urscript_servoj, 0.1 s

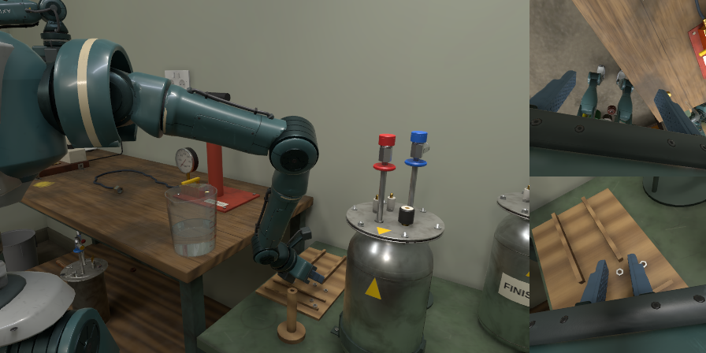R joints -6 77 -60 90 -10 -55 -35, 251 -634 702, 35 -69 -63, -88 -47 1, 29. L joints 118 12 -97 72 -63 98 -120, 484 27 1175, 0 0 -100, 0 -100 0, 110. Torso joints 414. Base. Camera -553 -408 1231, 95 -11 -29, -11 -99 0
servoj([-0.0979, 1.3474, -1.0402, 1.5695, -0.1751, -0.9577, -0.6188]) # right
rq_move(189) # right
servoj([2.0671, 0.2122, -1.6920, 1.2613, -1.1048, 1.7067, -2.0902]) # left
rq_move(0) # left
set_torso([0.414])
set_base([0.000, 0.000, 0.0000])

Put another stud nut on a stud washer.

servoj([-0.0917, 1.3149, -1.0406, 1.5372, -0.1892, -0.9570, -0.6244]) # right
rq_move(204) # right
